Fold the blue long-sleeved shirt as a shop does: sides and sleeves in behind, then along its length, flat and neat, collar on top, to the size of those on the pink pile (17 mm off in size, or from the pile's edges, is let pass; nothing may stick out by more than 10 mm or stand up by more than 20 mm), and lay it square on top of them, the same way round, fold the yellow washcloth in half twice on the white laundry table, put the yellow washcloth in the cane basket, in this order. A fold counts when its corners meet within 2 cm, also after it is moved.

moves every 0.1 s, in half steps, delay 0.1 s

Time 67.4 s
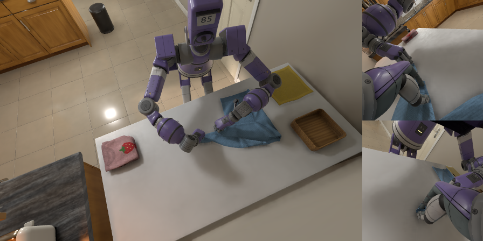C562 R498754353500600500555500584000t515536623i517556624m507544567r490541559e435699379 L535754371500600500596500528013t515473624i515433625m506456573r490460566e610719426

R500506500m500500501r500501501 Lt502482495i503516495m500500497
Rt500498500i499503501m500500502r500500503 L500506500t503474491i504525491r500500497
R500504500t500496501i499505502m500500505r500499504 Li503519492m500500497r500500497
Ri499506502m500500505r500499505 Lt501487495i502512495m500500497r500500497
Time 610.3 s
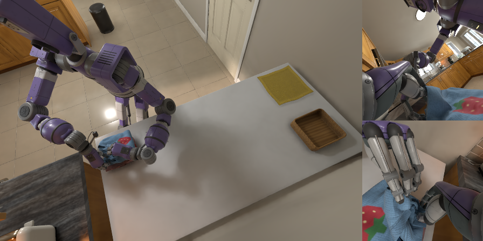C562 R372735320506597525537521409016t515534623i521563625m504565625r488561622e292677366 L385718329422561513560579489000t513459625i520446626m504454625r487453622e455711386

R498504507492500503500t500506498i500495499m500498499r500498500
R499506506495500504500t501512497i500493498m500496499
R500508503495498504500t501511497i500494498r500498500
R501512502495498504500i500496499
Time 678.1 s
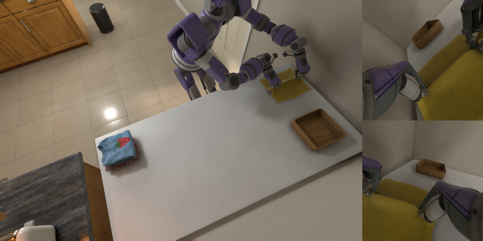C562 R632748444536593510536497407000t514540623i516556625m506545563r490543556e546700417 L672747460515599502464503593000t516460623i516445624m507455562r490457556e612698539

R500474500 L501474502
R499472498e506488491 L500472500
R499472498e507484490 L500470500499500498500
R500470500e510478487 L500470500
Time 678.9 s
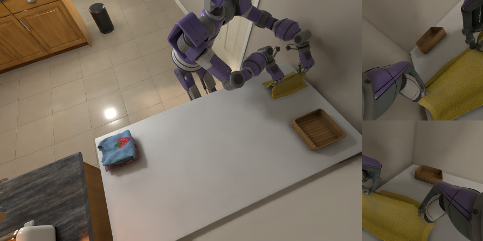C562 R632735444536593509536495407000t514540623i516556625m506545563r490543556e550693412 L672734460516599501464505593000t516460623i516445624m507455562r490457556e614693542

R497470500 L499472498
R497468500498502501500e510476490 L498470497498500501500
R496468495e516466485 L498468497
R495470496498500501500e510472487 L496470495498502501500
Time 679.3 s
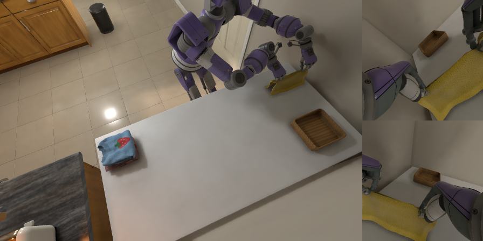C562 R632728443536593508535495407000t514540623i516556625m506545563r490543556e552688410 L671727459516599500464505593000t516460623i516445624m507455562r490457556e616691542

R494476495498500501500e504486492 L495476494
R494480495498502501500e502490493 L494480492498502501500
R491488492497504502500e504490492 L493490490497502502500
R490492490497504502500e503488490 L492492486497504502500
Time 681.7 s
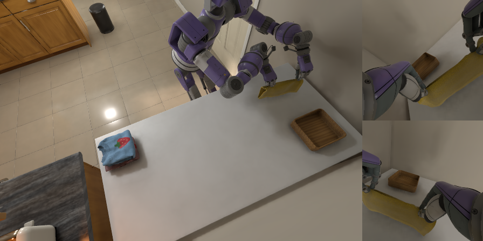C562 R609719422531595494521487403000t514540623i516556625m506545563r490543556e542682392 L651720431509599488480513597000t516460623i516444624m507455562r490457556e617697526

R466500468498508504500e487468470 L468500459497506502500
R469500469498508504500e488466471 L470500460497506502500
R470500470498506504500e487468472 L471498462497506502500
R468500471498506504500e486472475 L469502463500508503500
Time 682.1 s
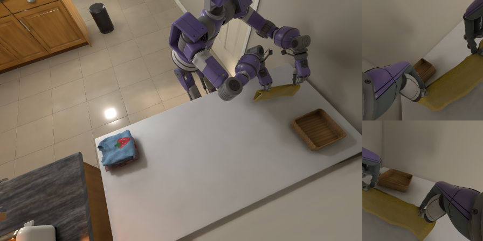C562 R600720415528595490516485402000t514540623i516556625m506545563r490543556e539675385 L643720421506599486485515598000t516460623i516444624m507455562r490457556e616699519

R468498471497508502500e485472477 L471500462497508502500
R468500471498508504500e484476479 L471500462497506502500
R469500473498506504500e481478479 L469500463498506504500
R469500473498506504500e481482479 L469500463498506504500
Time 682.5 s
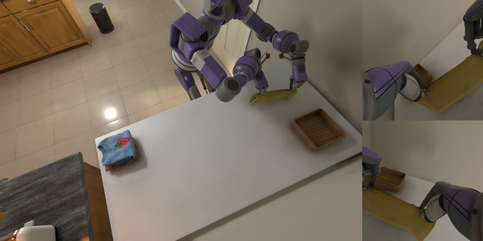C562 R594719409526596487511484402000t514540623i516556625m506545563r490543556e535670380 L637720414503599484489516598000t516460623i516444624m507455562r490457556e615700512

R468500471498508504500e480482480 L469500463497506502500
R468502471497506502500e478484481 L471502465498506501500
R471500472498506501500e477484483 L472498463497506502500
R469502473500506503500e477488483 L471502465498506504500
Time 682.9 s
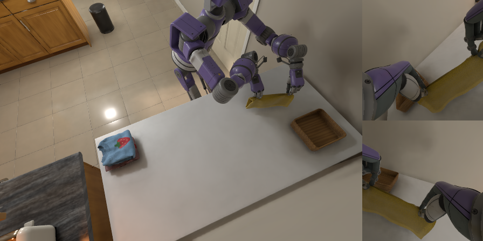C562 R587720402524596485506483402000t514540623i516556625m506545563r490543556e530666376 L629720405500598482494518598000t516460623i516444624m507455562r490457556e613701505

R471500472498506504500e475490484 L471500465498506504500
R469502473498506504500e473492485 L469500463497506502500
R469500473497506502500e475492487 L471500465498506501500
R471502475497506502500e475494487 L472504466500506503500
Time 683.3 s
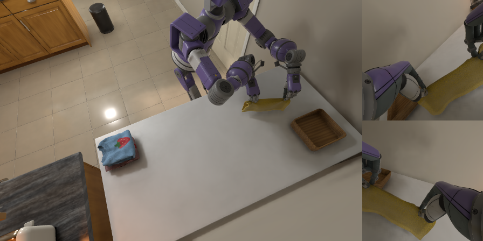C562 R581720397521596482503481402000t514540623i516556625m506545563r490543556e525664373 L623720398498598481498519598000t516460623i516444624m507455562r490457556e612701499

R472502473498506501500e475494487 L472500466497506502500
R472502473500506503500 L473500468497506502500
R472500476498506504500 L473502468500506503500
R473500475497506502500 L473500468498506501500
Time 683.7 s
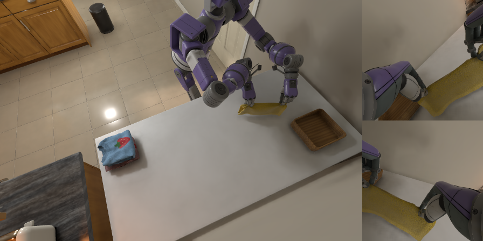C562 R574720391519596480499480402000t514540623i516556625m506545563r490543556e519663370 L617720390495598480502520598000t516460623i516444624m507455562r490457556e610701492

R473504475498506501500 L474502469497504502500
R475502477500504503500 L474502469497504502500
R476502478500504503500 L475502471498504501500
R485502487498504501500 L487502482
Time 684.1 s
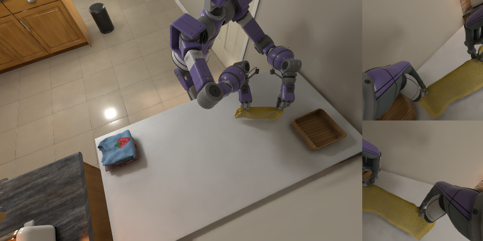C562 R569721385517596479496479402000t514540623i516556625m506545563r490543556e512663368 L611721383493598479505521598000t516460623i516444624m507455562r490457556e607701486

hold
L501500502
hold
hold
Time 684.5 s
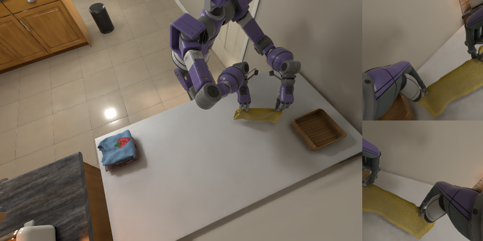C562 R568721385516596478495479402000t514540623i516556625m506545563r490543556e512663368 L611721383493597479505521598000t516460623i516444624m507455562r490457556e607701486

hold
hold
hold
hold
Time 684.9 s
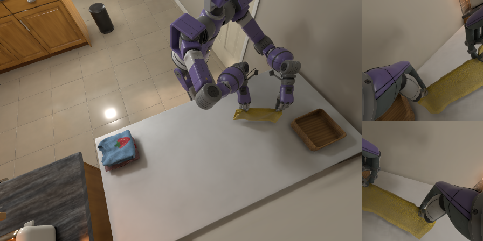C562 R568721385516596478495479402000t514540623i516556625m506545563r490543556e512663368 L611721383493597479505521598000t516460623i516444624m507455562r490457556e607701486

hold
hold
hold
hold
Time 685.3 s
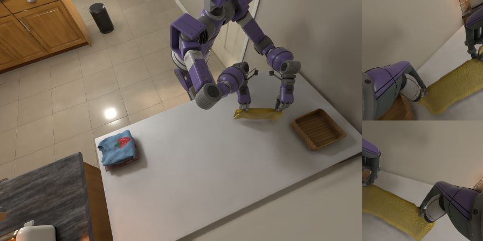C562 R568721385516596478495479402000t514540623i516556625m506545563r490543556e512663368 L611721383493597479505521598000t516460623i516444624m507455562r490457556e607701486

hold
hold
hold
hold
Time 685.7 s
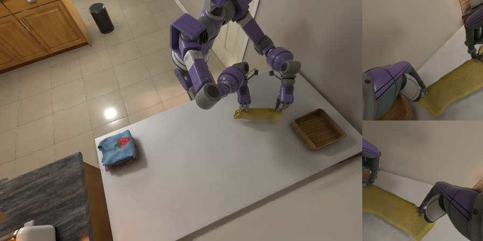C562 R568721385516596478495479402000t514540623i516556625m506545563r490543556e512663368 L611721383493598479505521598000t516460623i516444624m507455562r490457556e607701486

hold
hold
hold
hold
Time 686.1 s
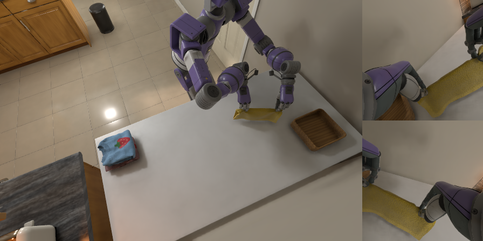C562 R568721385516596478495479402000t514540623i516556625m506545563r490543556e512663368 L611721383493598479505521598000t516460623i516444624m507455562r490457556e607701486

hold
hold
hold
hold
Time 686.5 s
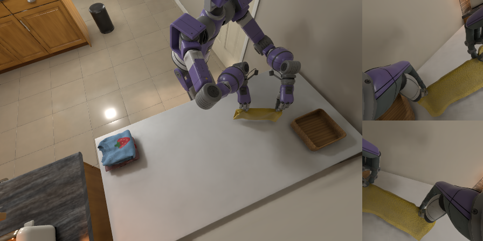C562 R568721385516596478495479402000t514540623i516556625m506545563r490543556e512663368 L611721383493597479505521598000t516460623i516444624m507455562r490457556e607701486

hold
hold
hold
hold
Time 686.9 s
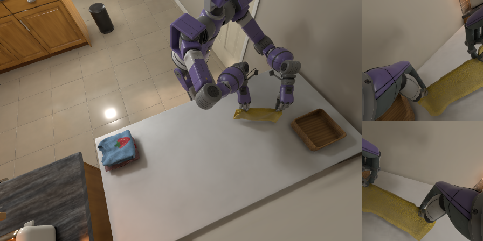C562 R568721385516596478495479402000t514540623i516556625m506545563r490543556e512663368 L611721383493597479505521598000t516460623i516444624m507455562r490457556e607701486

hold
hold
R498500491500496493500 L499500496500498497500
R496500485499494486500e467488490 L498498494500496493500
R495498484499494483500 L495498494500496490500
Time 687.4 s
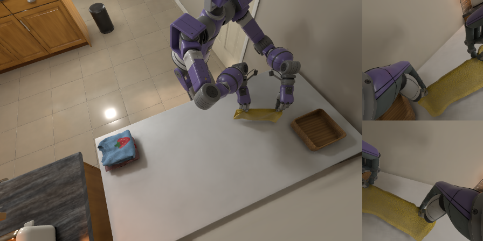C562 R568721383522595478496479402000t514540623i516556625m506545563r490543556e508662367 L611721382495598479504521598000t516460623i516444624m507455562r490457556e606701485

R496500488501492482500 L496500495500496490500
R496502491501492482500 L498500497500494490500
R495500494500494480500 L498500497500494490500
R498500497500492480500 L496502498502494489500
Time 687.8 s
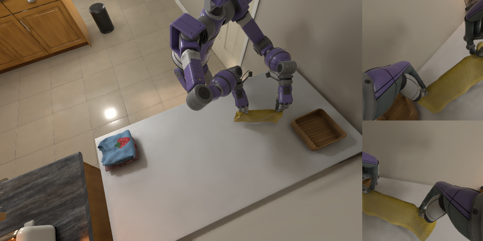C562 R568721381536591480498479402000t514540623i516556625m506545563r490543556e500662366 L611721381504598479502521598000t516460623i516444624m507455562r490457556e605701485

R496502498498492481500 L497500500500494490500
R497504502499496488500 L498502504498496494500
R499508508499498496500 L500508510498498497500
R501516517499500498500 L502516516
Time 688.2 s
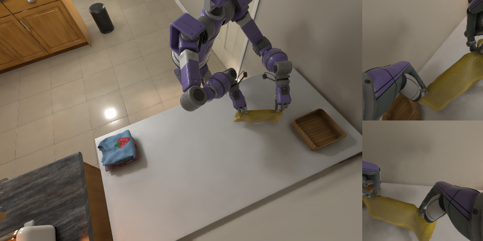C562 R568722382545587481500479402000t514540623i516556625m506545563r490543556e496664366 L610722382510597478500522598000t516460623i516444624m507455562r490457556e605703486

R501522522499500498500 L501522522497500500500
R500522523 L501522524
R500522523497500500500 L501522524497500500500
R501522524 L500522523494500499500
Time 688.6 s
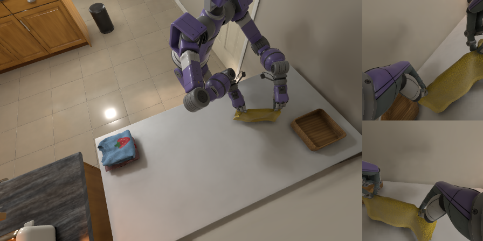C562 R568727387546587480500477403000t514540623i516556625m506545563r490543556e500669367 L610727388510597476500524597000t516460623i516444624m507455562r490457556e604706492

R501522524497500500500e514534512 L500524523
R498524524e511538514 L501524524496500501500
R498524524498500501500e509540516 L501524524496500501500
R501524524497500500500e506544518 L499524526496500501500
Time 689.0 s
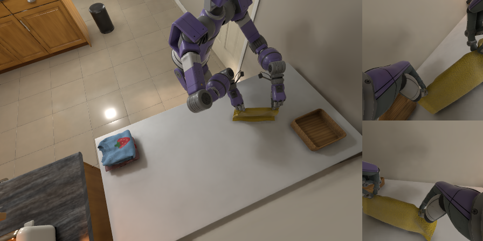C562 R568732393546586479500476403000t514540623i516556625m506545563r490543556e503677370 L610732393510596473500527596000t516460623i516444624m507455562r490457556e603709500

R502524526497500500500e503546520 L501524527
R499526526497500500500e501546522 L501526527497500500500
R499524526497500500500e500544523 L500524523494500499500
R499524526497500500500e497544525 L501526524494500499500
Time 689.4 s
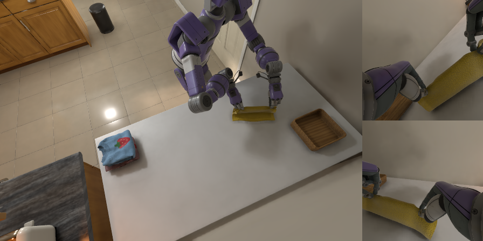C562 R568737398546586477500474404000t514540623i516556625m506545563r490543556e503686375 L611737398510595470500531595000t516460623i516444624m507455562r490457556e601712507

R501524524497500500500e495542526 L499524526496500501500
R500524523497500500500e495542526 L499524526496500501500
R500524523497500500500e495540526 L501524524494500499500
R498524524497500500500e492540529 L501524524494500499500
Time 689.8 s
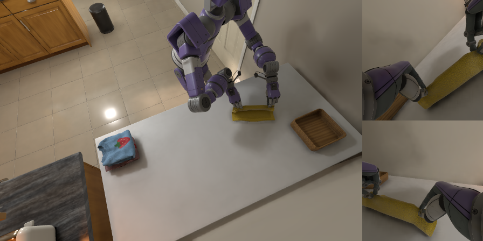C562 R568742403546585475500472404000t514540623i516556625m506545563r490543556e502696381 L610742403510594467500534594000t516460623i516444624m507455562r490457556e600714515

R500522523497500500500e489538531 L500522523496500501500
R500522523497500500500e489538531 L500524523496500501500
R500522523497500500500e490534530 L503522523494500499500
R501520524497498500500e493530530 L500520523494500499500
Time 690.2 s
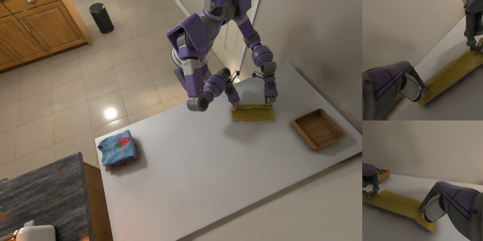C562 R568747408546585473500470405000t514540623i516556625m506545563r490543556e500704387 L611747408510592463500537593000t516460623i516444625m507455562r490457556e598714522

R500518523497498500500e492528529 L500518523496500501500
R499516521497500500500e493526528 L499516521496500501500
R499514521497500500500e495524529 L500516523496500501500
R500510520497500500500e493520528 L500512520494500499500
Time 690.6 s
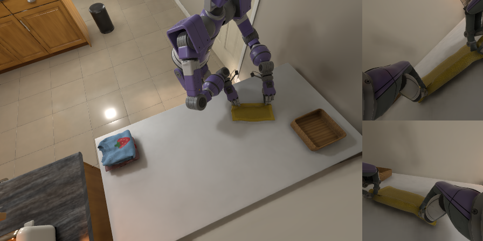C562 R568750412546584472500468405000t514541623i516556625m506545563r490543556e499709393 L610750413510591460500541591000t516460623i516444625m507455562r490457556e597714527

R500510520497500500500e493522528 L500512520494500499500
R500508520e493520528 L500508520
R500504520e494518525 L500504520
R499502521497500500500e494516525 L500502520498500501500
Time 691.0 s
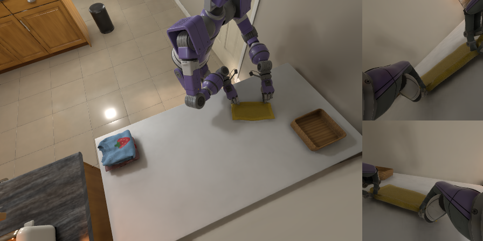C562 R568752417546584470500467406000t514541623i516556625m506545563r490543556e497714399 L610752417510590457500543590000t516460623i516444625m507455562r490457556e597713532

R499502518e494516525 L500502520
R501500512500500500500
L501502504
hold
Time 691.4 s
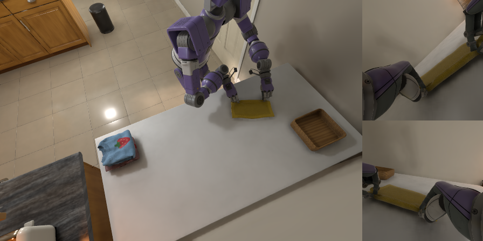C562 R568752419546584470500466406000t514541623i516556625m506545563r490543556e496716402 L610752420510590457500544590000t516460623i516444625m507455562r490457556e597712535

hold
R498500501i507467481 Lt504468483i507532482
R500498503t504523489i505474487m500500502r500500502e492506509 L500498503t502476489i505525488m500500502r500500502
R499498506t502507498i502491497m500500504r500498506e488510514 L501496504t500493497i502509496m499501507r500501505
R499496506t501494501i499502500m500499510r500499507e489508516 L500496507t499505501i500497500m499500507r500500507
R499496506t501490502i499507501m500499508r500500507e490506513 L499496506t499510501i499492501m500501509r500503507
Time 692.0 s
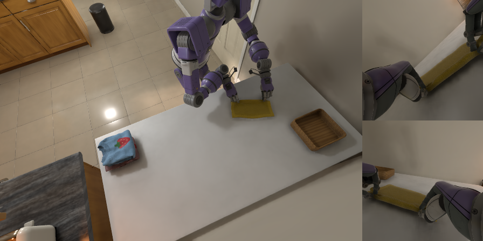C562 R568752420546584470500466406000t514540623i517557625m506544566r490541559e494717405 L610752420510590457500544590000t516461623i516444625m506456567r490458559e597712536

R501496504t501492502i498505501r500499505e491506512 L501496504t499509501i499494501r500501505
R501496504t501491501i499508500m500500502e491508512 L501496504t499509501i498492501m500501504r500501503
R501492504t500498500i500502500m500500502e493506510 L501490504t499503500i499498500
R500486507t500496500i500504500e494506512 L501486504t500504500i500496500
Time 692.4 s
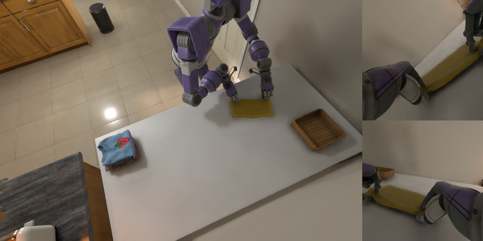C562 R568751421546584470500466406009t515530625i515563625m506544573r490540566e493719407 L610751421510590457500543590009t515471624i515436626m506457574r490459566e597711537

R500480507t500499500i500501500e494506512 L499480506t500501500i500499500
R499474506t500496500i500504500e492506516 L499474506t500503500i500496500
R500470503500498500500t500499500i500501500e487506515 L499470506
R498472487501490502500t500497500i500503500e469496496 L500474503501494504500t500503500
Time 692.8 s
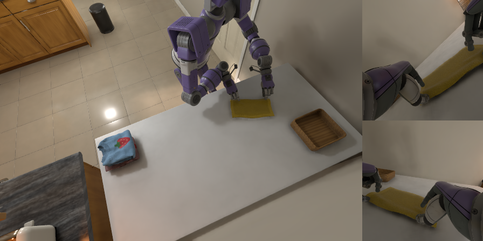C562 R568746423546584470500466406013t515527625i516566625m506544574r490540566e491720410 L610746423510590457500544590013t515473624i515433626m506457574r490459566e598710539

R495476471504480502500e452484474 L500478500503486508500i500498500
R494476462505476504500t500498500e444476462 L499480498506480511500
R493476460505474504500t500498500i500502500e443468458 L499480498504478512500
R497476462507472502500e450458448 L497480500504478512500
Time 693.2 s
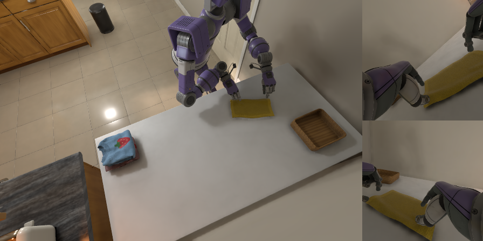C562 R567740416548586481517470406016t515525625i516569625m506544574r490540566e479715403 L610740423508591460485540590016t515475624i515431626m506457574r490459566e592714537

R499476463507470502500 L497480500505478514500t501501500i500499500
R499478463505470504500i499501500 L496480498505478514500
R501480464505470504500t500499500i499501500 L494480499507478512500t500502500
R503480465508470504500 L493482500508476514500
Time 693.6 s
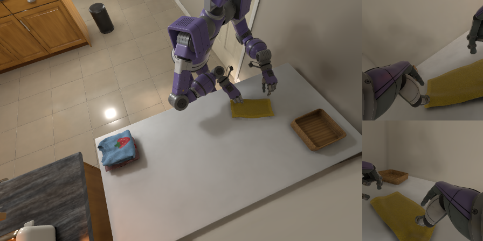C562 R567735409548588494537474411018t515524625i515570625m506544574r490540566e471702390 L609737423505593465468535588017t515476624i515430626m506457574r490459566e586719532

R505482466508468504500t500499500i500501500 L493482500505476514500i500499500
R510484470505468504500t500499500 L490484500502474513500
R513486470504470505500i500501500 L486484498502472513500
R513486475502470503500 L479484499500470513500
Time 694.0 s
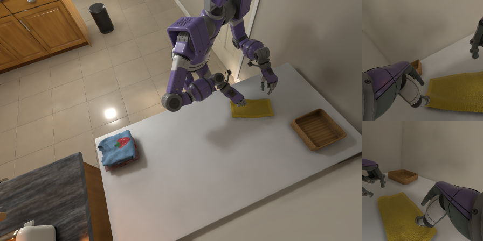C562 R568732403544589510558480421019t515523625i515571625m506544574r490540566e465688380 L607733423502595469448528581019t515477624i516429626m506457574r490459566e578723525

R516486475502470503500 L472484499500468513500
R517488477502470503500 L465486497500468513500e456512468
R519490478502470503500t500499500i500501500 L464486495498468511500t500501500i499499500e469506473
R520492480502470503500 L462488496498468511500e475506474
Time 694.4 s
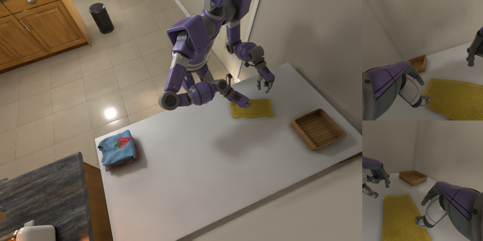C562 R572729397538590522577483438020t515523625i515571626m506544574r490540566e465679376 L600729423500595468426521563019t515477624i515429626m506457574r490459566e569726518

R520492480502470503500 L462490496498468514500e477504473
R518496481504470505500 L466494495497468512500e482502473
R518496484501472504500 L474496495497470510500e489500476
R519498485501472504500 L476500495499472508500e495500476
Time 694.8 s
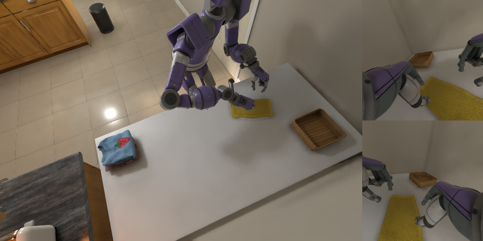C562 R576728394529591531589486457021t515522624i515572626m506544574r490540566e468673372 L592728422499594466411515543020t515478624i515428626m506457574r490459566e564726513

R518500487501474504500 L479500496499474506500e499500478
R518500487498476504500 L480502497498478504500e487500480
R516500488498476504500t500499500i500501500 L482500496498478504500t500501500i500499500e473502481
R516500491498476504500 L482500496496476505500
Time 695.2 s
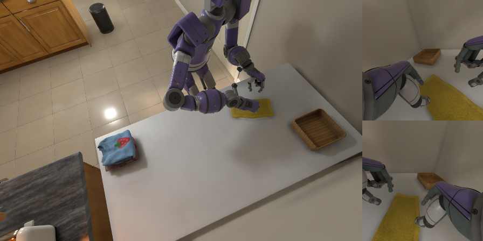C562 R579728391520592535596489475021t515522624i515572626m506544574r490540566e474669369 L588727421502593464404512525021t515478624i515428626m506457574r490459566e561727508

R516502491500476503500 L485502497498478504500
R516502491501478504500e533490490 L488504497498480504500e488498481
R515500493498480504500 L489502498498480504500e509498483
R514502495498480504500 L490502497498480504500e517496482
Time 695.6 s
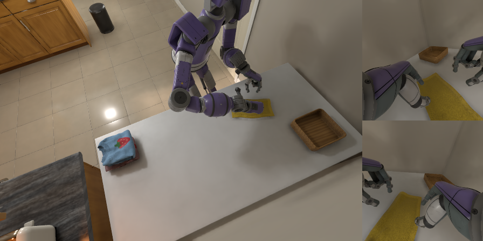C562 R582728389512592537599491489022t515521624i515573626m506544574r490540566e481667367 L585728420505593463401510511022t515479624i515427626m506457574r490459566e558726504

R512502496500482503500 L492502496498482504500e515496483
R508502497501488502500 L496502498500490503500e510498490
hold
hold
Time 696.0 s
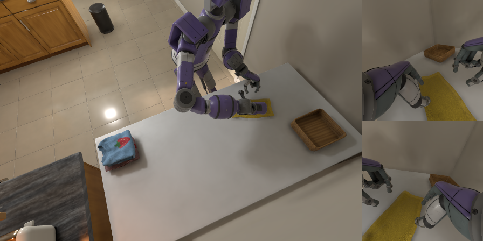C562 R584728388506592538600493500022t515521624i515573626m506544574r490540566e485669367 L584728420507593463400508500022t515479624i515427626m506457574r490459566e560726502

hold
R501504502t501497500i500503500 L500504497t500503500i500497500
R501508502501502502500i500502500 L501510494498500501500i500498500
R501510502t500494500i500505500 L501512494497502502500t500506500i500494500
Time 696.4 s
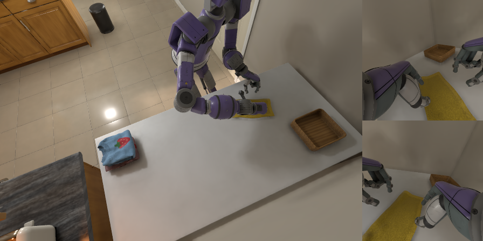C562 R584729389506592538600493500024t515520624i515574626m506544574r490540566e485669367 L584729419507592463400507500023t515480624i515426626m506457574r490459566e560726502

R501512502501502502500t500498500i500501500 L501512494t500502500i500498500
R501512502t500494500i500506500 L502512493498500501500t500506500i500494500
R501514502504500502500t500498500i500502500 L504514492500500503500t500502500i500499500
R502514503t500493500i500507500 L504514492498502504500t500507500i500493500
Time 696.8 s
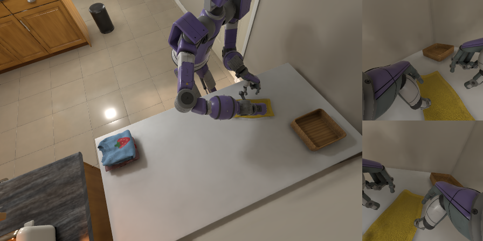C562 R584732389506592539600494499031t515515625i515579626m506544574r490540566e486670367 L585732418505592461400506501031t515485624i515421626m506457574r490459566e560726503

R502514503501502502500t500498500i500501500 L504514492t500502500i500498500
R504516502502502503500t500494500i500506500 L502516493498500501500t500507500i500493500
R504516502t500498500i500502500 L503516490497500502500t500502500i500498500
R504516502501500502500t500493500i500507500 L504518489t500507500i500493500
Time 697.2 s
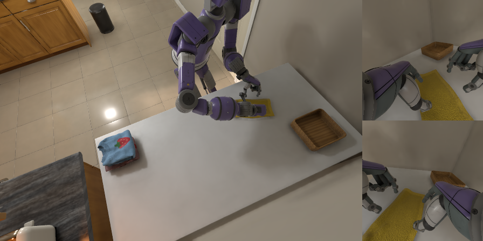C562 R585735390504591541600496498040t515509625i515584626m506544574r490540566e488672368 L585735416503591460400503501040t514491624i515415626m506457574r490459566e560726503

R504518499501500502500t500497500i500502500 L504518489498502501500t501503500i500498500
R506520501503500500500t500493500i500507500 L506518488498502501500t500507500i500493500
R507520502503500500500t500497500i500503500 L508520487498500501500t500503500i500497500
R506520501501500502500t500492500i500508500 L508520487497500502500t500508500i500492500
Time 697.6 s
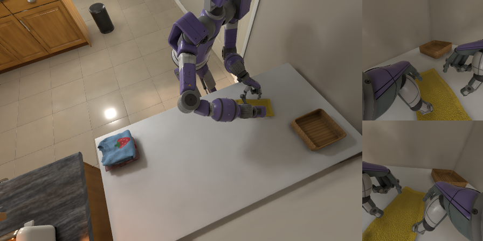C562 R586739390503590543600497498047t515504625i515589626m506544574r490540566e490675369 L587739413502591459400503502048t515496624i515410626m506457574r490459566e560726503

R506518501501500502500t500496500i500504500 L506518488t500504500i500497500
R507518502501500502500t500492500i500508500 L504520489498500501500t500508500i500493500e508500501
R506520501501500502500t500496500i500504500 L504518489t500504500i500497500
R504518499501500502500t500492499i500507499 L504516492497500500500t500508499i500493498
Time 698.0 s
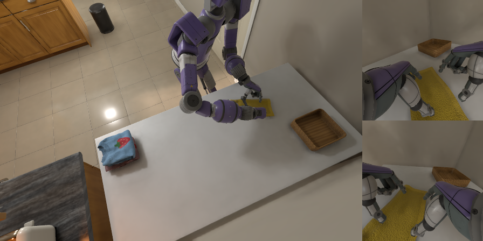C562 R588744390502590544600499498061t515495625i515599626m506544574r490540566e493677369 L588744410500590457400501502060t515505624i515401626m506457574r490459566e561726503

R503516500501500502500t500492498i500507498 L504516495t500508499i500493498
R500516500 L502516499498500501500
R500516500 L500514500
R502512499 L500512500
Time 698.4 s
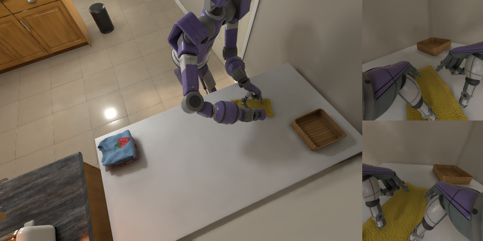C562 R588747390501590544600500498071t515488623i515605624m506544574r490540566e494679370 L588747410500590456400501502071t515512623i515395624m506457574r490459566e561726504

R501512502 L500512500
R501512502 L500512500
R500512500 L500510500
R499510498 L500508500
